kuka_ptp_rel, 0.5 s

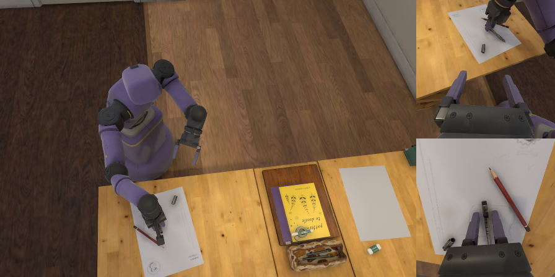R joints 112 44 -49 51 55 -108 -158, 534 -361 17, 23 -11 -97, -43 -90 0, 23. L joints 91 -11 -21 91 54 -99 173, 464 -119 101, 27 -79 -55, -95 -32 0, 68. Torso joints 30. Camera 729 -443 1140, -21 39 -90, 80 60 7

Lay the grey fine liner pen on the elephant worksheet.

R: PTP_REL {A1 8.38, A2 4.66, A3 -4.89, A4 7.66, A5 4.19, A6 -2.69, A7 2.98}
R: GRIP(62.7)
L: PTP_REL {A1 -0.23, A2 -0.22, A3 0.20, A4 0.07, A5 -0.30, A6 -0.18, A7 -0.18}
